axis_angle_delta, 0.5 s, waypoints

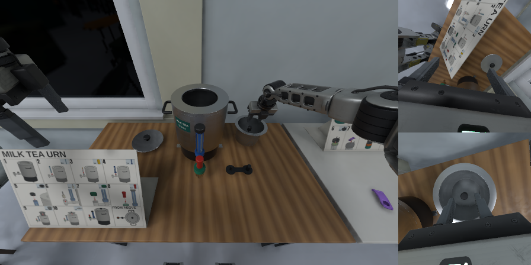R 650 -277 148, 33 -1 -94, 0 -100 1, 44. L 344 331 390, 0 0 -100, 94 35 0, 110. Base. Head 0 45. Camera 122 1 582, 71 1 -71, 1 -100 0

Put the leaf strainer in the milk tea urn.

right position: 0.5 0.5 -6.7; rotation: 0.45 -0.89 0.03 1.0
left position: 0.0 0.0 0.0
base: 0.0 0.0 0.0
head: -0.1 -0.1
